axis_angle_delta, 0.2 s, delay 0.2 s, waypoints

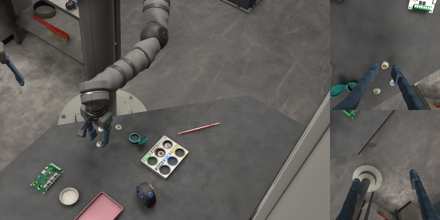R 510 -307 995, 0 0 -100, 19 -98 0, 124. L 637 5 843, 0 0 -100, -62 -78 0, 33. Camera 1432 63 2048, -60 12 -79, 10 99 7

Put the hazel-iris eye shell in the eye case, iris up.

right position: 0.0 0.0 0.0
left position: -0.8 -1.0 -2.5; rotation: -0.02 -0.01 -1.00 5.1; gripper: 2.8
